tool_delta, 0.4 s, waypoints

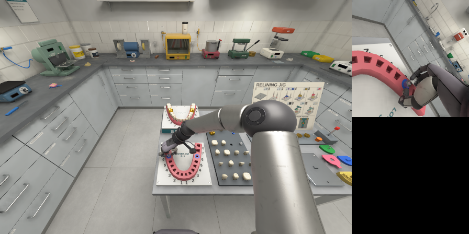R -37 551 313, 0 100 1, -98 0 -21, 15, tips 14 20 91, 14 59 92, 6 37 62, -9 34 55. Base. Camera 567, 0 67 74, 100 0 0

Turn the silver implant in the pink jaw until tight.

R502500501500501462501t500499500i500500500m500500500r500500500
